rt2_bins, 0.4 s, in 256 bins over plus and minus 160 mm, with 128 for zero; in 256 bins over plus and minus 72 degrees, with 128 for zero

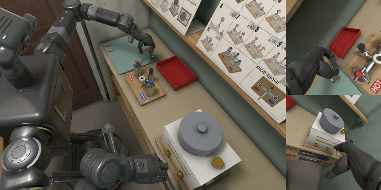R 362 -293 237, 0 0 -100, 100 0 0, 96, tips 15 -12 123, 21 106 124, 4 106 125, -13 107 122, -28 104 102. L 485 369 153, 0 4 -100, -100 7 0, 32, tips 15 -24 125, 24 -70 125, 6 -70 125, -10 -40 66, -21 -39 60. Base. Camera 347 -406 834, 8 56 -82, 99 -17 -2

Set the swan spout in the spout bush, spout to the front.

0 128 128 128 128 128 128 0 128 128 128 128 128 128 128 128 128 128 128 128 128 128 128 132 138 129 129 128 99 169 128 128 128 128 128 128 128 128 128 128 128 128 128 128 128 128 128 128
